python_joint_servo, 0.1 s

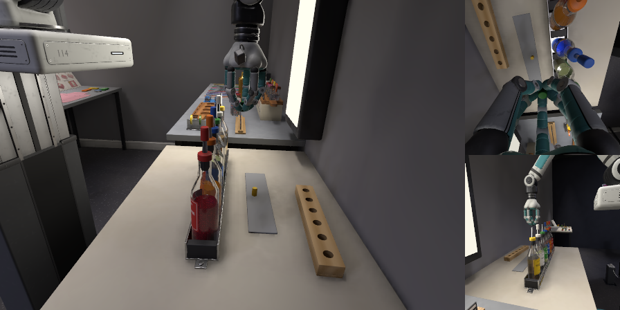R joints -13 28 114 0 37 -115, 531 108 273, 1 0 -100, -61 79 -1, 10, tips 0 -13 145, 13 -5 146, 8 10 145, -8 10 145, -12 -4 145. Torso joints 861. Base. Camera 625 -525 401, -17 91 -39, 98 20 4
arm.servo_j([-0.225, 0.492, 1.991, -0.004, 0.651, -2.000])
arm.gripper.move(0.010)
arm.move_thumb(0.000, -0.013, 0.145)
arm.move_index(0.013, -0.005, 0.146)
arm.move_middle(0.008, 0.010, 0.145)
arm.move_ring(-0.008, 0.010, 0.145)
arm.move_little(-0.012, -0.004, 0.145)
torso.move(0.861)
base.move(0.000, 0.000, 0.000)

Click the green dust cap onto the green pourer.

arm.servo_j([-0.278, 0.368, 2.104, -0.001, 0.669, -1.952])
arm.gripper.move(0.000)
arm.move_thumb(0.000, -0.006, 0.141)
arm.move_index(-0.002, 0.001, 0.137)
arm.move_middle(0.000, 0.000, 0.138)
arm.move_ring(0.002, 0.000, 0.137)
arm.move_little(0.002, -0.001, 0.137)
